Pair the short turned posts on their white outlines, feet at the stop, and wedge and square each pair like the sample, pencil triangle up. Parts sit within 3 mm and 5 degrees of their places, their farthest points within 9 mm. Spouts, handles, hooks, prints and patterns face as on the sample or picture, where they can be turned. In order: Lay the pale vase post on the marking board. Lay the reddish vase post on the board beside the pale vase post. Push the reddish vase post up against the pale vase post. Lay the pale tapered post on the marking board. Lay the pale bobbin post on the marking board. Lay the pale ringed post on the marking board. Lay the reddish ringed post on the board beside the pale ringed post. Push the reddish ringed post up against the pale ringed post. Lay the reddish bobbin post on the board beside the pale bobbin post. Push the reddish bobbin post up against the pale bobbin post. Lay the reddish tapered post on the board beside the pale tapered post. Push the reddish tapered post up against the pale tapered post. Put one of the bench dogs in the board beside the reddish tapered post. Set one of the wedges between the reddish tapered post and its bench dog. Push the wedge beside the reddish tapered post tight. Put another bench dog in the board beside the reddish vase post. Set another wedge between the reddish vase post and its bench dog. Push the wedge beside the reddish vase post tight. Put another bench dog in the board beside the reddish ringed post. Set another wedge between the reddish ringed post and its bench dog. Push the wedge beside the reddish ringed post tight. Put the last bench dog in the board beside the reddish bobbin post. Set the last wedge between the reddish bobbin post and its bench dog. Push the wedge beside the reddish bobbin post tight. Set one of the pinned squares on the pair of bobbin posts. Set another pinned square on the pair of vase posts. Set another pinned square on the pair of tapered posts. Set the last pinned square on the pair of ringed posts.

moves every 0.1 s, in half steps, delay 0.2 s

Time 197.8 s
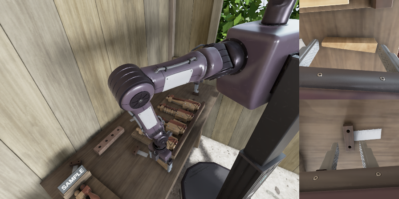C536 R588673513500600501549499587038e641557486 L501682355500600499573500431110e485544324

L502498499500498500460
hold
L503498500500500500460
L502498499500502500490
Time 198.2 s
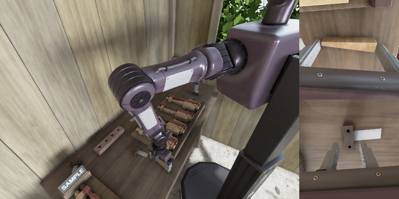C536 R588673513500600501549499587038e641557486 L501682354501600500573499432093e485544324

L502498499500500500490
L503498498501500502490
hold
L502500499500500500500
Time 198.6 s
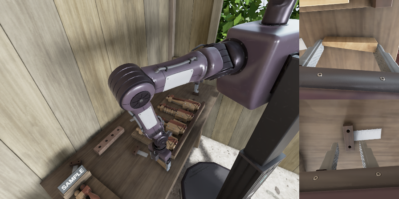C536 R588673513500600501549499587038e641557486 L501682355501600500573500432092e485544323

hold
hold
hold
hold
